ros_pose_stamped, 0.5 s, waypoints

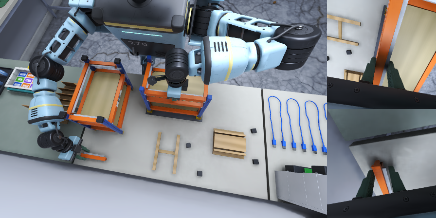R 673 -254 21, 21 28 -94, -97 -3 -22, 33. L 355 174 254, 1 0 -100, -100 -3 -1, 25. Base. Camera 627 206 834, -33 -11 -94, -19 98 -5
right_pose: {position: {x: 0.6732, y: -0.2542, z: 0.0209}, orientation: {x: -0.717, y: 0.674, z: 0.022, w: 0.177}}
right_gripper: {position: 0.0332}
left_pose: {position: {x: 0.3546, y: 0.1739, z: 0.2537}, orientation: {x: -0.718, y: 0.696, z: -0.002, w: 0.002}}
left_gripper: {position: 0.0252}
base: {forward: 0.0000, left: 0.0000, turn_left: 0.000}

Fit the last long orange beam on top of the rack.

right_pose: {position: {x: 0.6742, y: -0.2546, z: 0.0205}, orientation: {x: -0.713, y: 0.678, z: 0.025, w: 0.176}}
right_gripper: {position: 0.0002}
left_pose: {position: {x: 0.3546, y: 0.1739, z: 0.2497}, orientation: {x: -0.718, y: 0.696, z: -0.002, w: 0.002}}
left_gripper: {position: 0.0392}
base: {forward: 0.0004, left: -0.0005, turn_left: 0.000}
